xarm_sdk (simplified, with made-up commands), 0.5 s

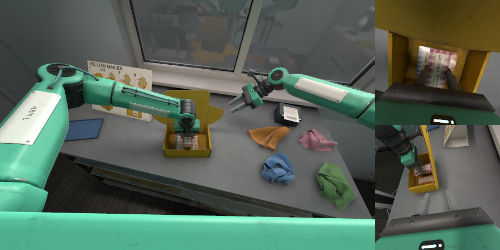R 633 -203 210, -1 71 -71, 100 -1 -2, 40. L 552 8 85, 16 -1 -99, 2 -100 1, 43. Base. Head 1 50. Camera 133 0 675, 64 1 -77, 2 -100 0
right.set_servo_cartesian([633.0, -202.8, 210.2, -178.0, -44.8, 87.9])
right.set_gripper_position(310)
left.set_servo_cartesian([551.8, 8.2, 84.7, 179.2, -9.0, 1.2])
left.set_gripper_position(333)
base.move(0.0, 0.0, 0.0)
head.move(1.0, 50.1)

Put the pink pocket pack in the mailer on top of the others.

right.set_servo_cartesian([632.8, -202.7, 210.2, -178.0, -44.8, 88.0])
left.set_servo_cartesian([550.6, 8.2, 43.4, 179.3, -9.0, 1.2])
left.set_gripper_position(479)
